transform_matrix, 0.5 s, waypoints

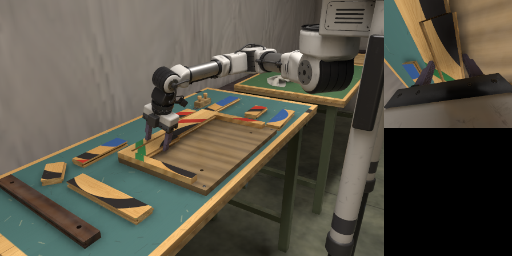R 706 131 46, 26 0 -97, -97 -1 -26, 68. Base. Camera 46 816 488, 55 -74 -39, -81 -59 -3
matrix: 0.006 -0.966 0.259 0.706 -1.000 -0.007 -0.002 0.131 0.003 -0.259 -0.966 0.046; gripper: 0.068
base: 0.000 0.000 0.000

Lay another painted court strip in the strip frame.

matrix: 0.007 -0.967 0.253 0.715 -1.000 -0.007 -0.001 0.130 0.003 -0.253 -0.967 0.047
